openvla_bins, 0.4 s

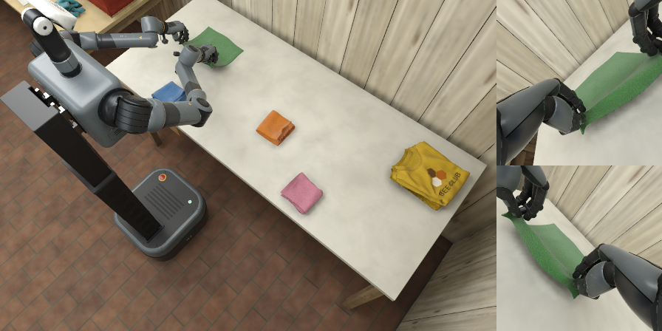R -188 -508 1771, 15 31 94, 45 -87 21, 0, tips 17 43 121, 25 58 125, 6 57 125, -13 51 121. L -327 -629 1838, 14 31 94, -74 66 -11, 0, tips 18 -42 121, 25 -60 125, 6 -57 124, -13 -52 121. Base. Camera 2230, -4 -44 -90

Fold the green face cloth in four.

98 155 106 138 137 123 0 128 129 127 128 127 128 128 128 128 128 127 128 95 158 105 139 137 125 0 128 128 128 128 128 128 128 128 128 128 128 128 128 128 128
